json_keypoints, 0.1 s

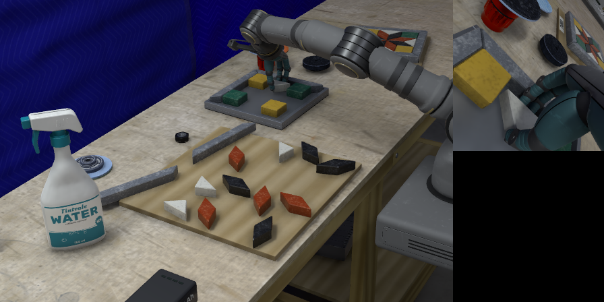R 597 -154 34, 1 0 -100, -4 -100 0, 27, tips 13 20 104, 20 59 105, 5 59 105. Base. Camera -267 1331 802, 50 -72 -49, -83 -55 -4
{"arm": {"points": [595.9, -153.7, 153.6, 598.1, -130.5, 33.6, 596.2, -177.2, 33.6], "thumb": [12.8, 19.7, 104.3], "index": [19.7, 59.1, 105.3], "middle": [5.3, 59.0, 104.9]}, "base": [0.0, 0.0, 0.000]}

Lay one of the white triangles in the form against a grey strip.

{"arm": {"points": [595.9, -153.9, 152.3, 597.7, -137.9, 32.3, 596.4, -170.1, 32.3], "thumb": [13.7, 30.9, 101.8], "index": [19.0, 53.4, 104.2], "middle": [5.1, 53.5, 103.5]}}
